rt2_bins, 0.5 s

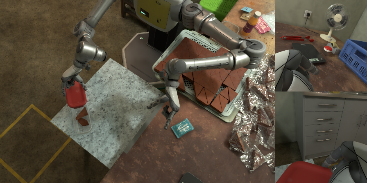R 764 -33 126, 29 37 -88, 79 -62 0, 64, tips 10 -4 134, 17 105 136, 7 48 68, -11 47 60. L 658 401 234, 79 -21 -58, -26 -97 0, 72, tips 9 10 133, 16 -111 135, 7 -47 80, -11 -44 71. Camera 995 508 1219, -35 -23 -91, -59 80 2

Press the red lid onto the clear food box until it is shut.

0 141 141 126 128 130 125 133 128 128 128 128 128 128 128 128 128 128 128 128 128 128 128 128 128 128 77 128 128 128 128 128 128 128 128 128 128 128 128
